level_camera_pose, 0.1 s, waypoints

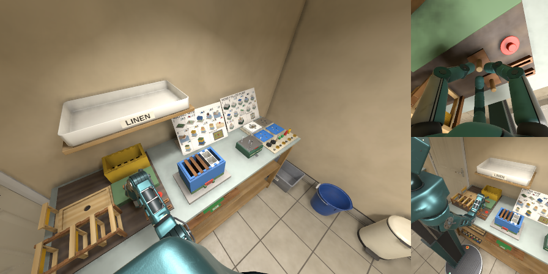R -328 726 319, 0 100 0, 90 0 -43, 21, tips 0 -19 153, 16 9 152, -16 9 152. Base. Head 55 42. Camera 1641, 0 67 74, 100 0 0
R418681330500600500590500457021t500500500i500500500m500500500 B500500500 E500500

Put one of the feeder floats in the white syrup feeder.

R418684330500600500590500457020 E497501
